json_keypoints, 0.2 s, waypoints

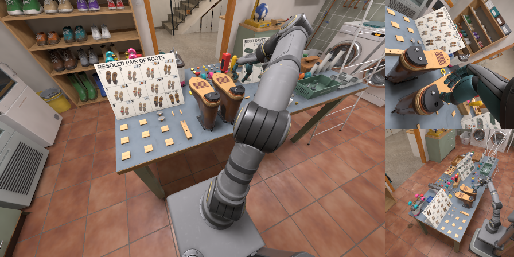R 416 -250 271, 11 -8 -99, 90 43 7, 20, tips 13 23 104, 20 55 105, 6 55 105. Base. Head -22 50. Camera 11 129 552, 60 -24 -77, -37 -93 0
{"arm": {"points": [402.8, -240.2, 389.6, 398.2, -258.0, 269.4, 434.0, -241.2, 272.1], "thumb": [12.7, 23.1, 104.5], "index": [20.0, 55.1, 105.2], "middle": [5.8, 55.5, 104.9]}, "base": [0.0, 0.0, 0.000], "head": [-0.382, 0.872]}

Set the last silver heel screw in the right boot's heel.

{"arm": {"points": [424.1, -230.2, 386.1, 418.7, -246.8, 265.7, 455.7, -232.3, 268.6], "thumb": [12.7, 23.3, 104.5], "index": [20.5, 54.9, 105.6], "middle": [5.8, 54.9, 104.9]}, "head": [-0.382, 0.871]}
